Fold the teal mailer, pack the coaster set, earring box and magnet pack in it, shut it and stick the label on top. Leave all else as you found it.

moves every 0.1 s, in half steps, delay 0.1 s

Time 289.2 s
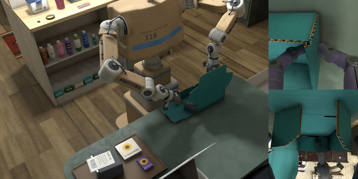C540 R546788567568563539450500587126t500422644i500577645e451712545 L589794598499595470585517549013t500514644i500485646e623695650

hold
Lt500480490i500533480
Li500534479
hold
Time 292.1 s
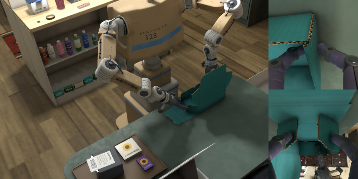C540 R540790563564567537450500587052t500462647i500530646e448710545 L589794598507596474586507550011t500513645i500487645e618694644

R504498505i500523499 Lt500488495i500523489
R507498506t500498500i500518501 Lt500485494i500526486
R508498508t500499500i500508500 Lt500487494i500524487
R508498508t500503500i500496500 Lt500493497i500516492
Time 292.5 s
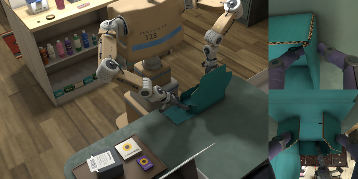C540 R541790564564567537450500587074t500457646i500548646e449710545 L589794598507596474586507550009t500513644i500488645e618694644

R510498507t500503500i500490500
R512498508i500489500
R519498513t500505500i500490500
R528498518t500505499i500491499e529502502 L498498501500500500500t500488495i500519490
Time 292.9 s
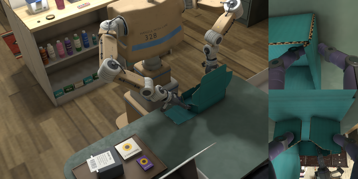C540 R544790565564567537450500586064t500460646i500540646e451711545 L590794598507596474586507550010t500515645i500489645e618694644

R536498521t500502499i500496500e537502503 Lt500485494i500521489
R539498524t500496500i500504501 Lt500481492i500524487
R537498525t500487500i500514501 Lt500479490i500527484
R531496521t500486501i500515501 Lt500478489i500530481
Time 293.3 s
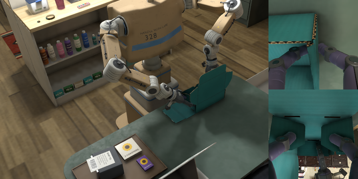C540 R551790569564567537450499587063t500459646i500539647e458712546 L590794598507596475586507550007t500513645i500490644e618694644

R519496513t500488500i500514500 Lt500477488i500531480
Rt500492500i500512499
Ri500512499
Rt500492499i500513498
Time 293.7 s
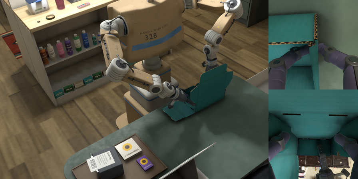C540 R553790570564567537450500587076t500452646i500544648e460712546 L590794598507596475586506550006t500513645i500491644e618694644

hold
Rt500493499 L496496500500500500500t500480490i500526484
R498498505 L496496500505500491500t500484493i500521488e476492476
R495498502i500514497 L496498500510500483500t500487495i500516491
L496498500510500478500t500489496i500513493
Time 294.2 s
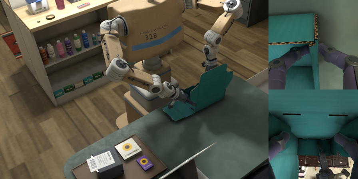C540 R553790570564567537450500587076t500452646i500545647e459712546 L590794598511597477587501550006t500513645i500491644e613693640

Ri500515497 L498500501512500477500t500491497i500511495
R497498503i500516497 L498502501514500476500t500494498i500508497
Ri500517497 L497502499514500476500t500496498i500505498
Rt500492499i500518497 L498504501514500476500t500495498i500506498
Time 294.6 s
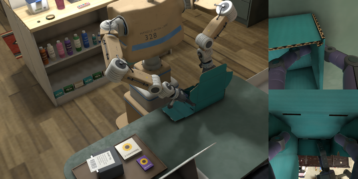C540 R553790570565567537451500587075t500452646i500544647e459712546 L589794598527595486585483549007t500514645i500490644e601693631

L498506501511500480500t500493497
Ri500519497 L501504502507500486500t500492497
Ri500519496 L501502502i500505499
Ri500519496 Li500504499
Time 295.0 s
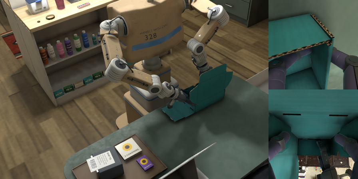C540 R553790570565567537451500587076t500452646i500545647e459712546 L589795598538592492583470548008t500515645i500491643e594695627

Rt500491498i500520496
R499494503t500496499i500509498 L502502504499500503500t500491496i500506498
R496476506499498503500t500505499i500494499 L503500503492500512500t500488494i500510496
R492458508497498503500t500512499i500483498 L504498505486500524500t500487494i500511496
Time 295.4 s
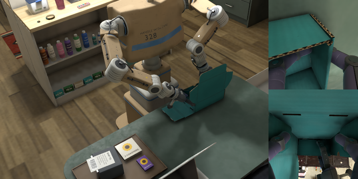C540 R553790570564567537451500587075t500453646i500545647e459711546 L589795598537592492583471548007t500514645i500491643e596695628

R495450509496500506500t500517499i500476497 L507498506483500530500i500512496e579486546
R499450512499502507500t500517498i500477496 L504496505483500531500t500488495
R507454515506510508500t500512499i500486498 L504494505483500531500
R515460515512518508500t500505500i500497500 L504494505483500530500i500513495
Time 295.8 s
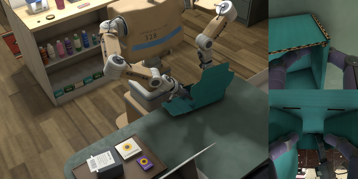C540 R551781572562570535452500587036t500470645i500523644e458705545 L590795598520596482586491550006t500512644i500491644e608693635

R525468517519528509500t500499501i500504502 L502494504488500518500t500490496i500516493
R533474520525538513500t500496501i500508502
R542478521532546512500t500496502i500509503e534504507 Lt500495498i500511495
R549484522536550512500t500498501i500504502 Lt500498500i500506498
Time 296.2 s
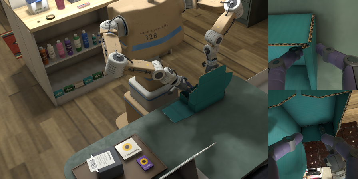C540 R557774575564570531471484594032t500473645i500522645e460703545 L590794598507596474586507550005t500510644i500489645e618693644

R556486523540554511500t500503500i500495500
R561490523540556511500t500504500i500496500
R564494522540554511500t500504500i500496500 Lt500495499i500508497
R569498522542554510500t500504501i500496501
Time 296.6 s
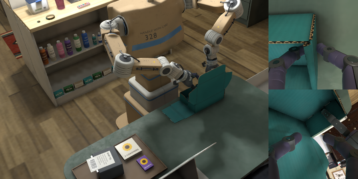C540 R571772580569568524515453587032t500474646i500523646e472709549 L590794598507596474586507550007t500512645i500488646e618693644

R571502521543554509500t500504500
R573504520544552506500t500505500i500495500
R577506520544552506500t500505500i500494500e563530542
R569504517540548506500t500505500
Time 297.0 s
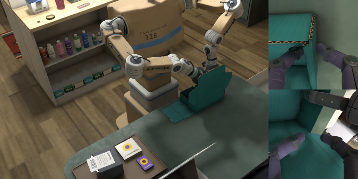C540 R587773584573566519548431555022t500480646i500518647e485716556 L590794599507596474586507550007t500511645i500488646e618693644

R543502514526532504500t500505500
R515498504t500504499i500494498
Rt500501500i500499500
Rt500501500
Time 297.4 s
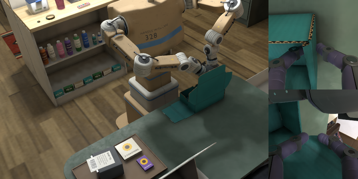C540 R595774586574565515558426533011t500485646i500513646e490718560 L590794599507596474586507550007t500511645i500488646e618693644

hold
hold
R510506509
R520516515
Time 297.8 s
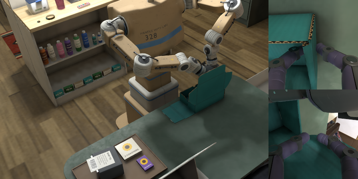C540 R596774586574565515558426534011t500486646i500514647e491718561 L590794599507596474586507550007t500511645i500488646e618693644

R514516511
R503512503
R496512502
R496510500
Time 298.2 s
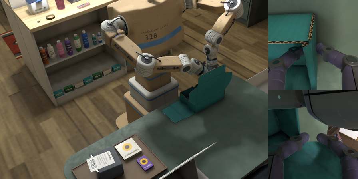C540 R598778588574565515558426534011t500486646i500514647e493720564 L590794599507596474586507550007t500511645i500488646e618693644

R495510498
R492512497t500497501
R492514497
R493518499t500492503
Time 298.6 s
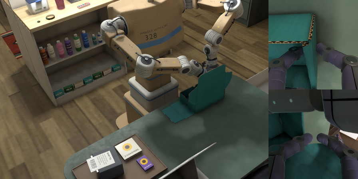C540 R598780587575565515558425534004t500493643i500514647e492722564 L590794599507596474586507550007t500511645i500488646e618693644

R492520497t500489504
R492522497t500485506
R490524498t500481508
R490524498t500477509
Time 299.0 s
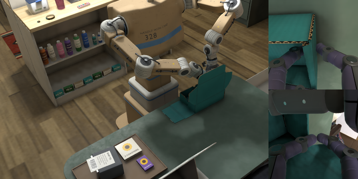C540 R597782587575564515557425533000t500499640i500514647e491723564 L590794599507596474586507550006t500511645i500489646e618693644

R491524500t500473510
Rt500470511
Rt500466511
Rt500463512
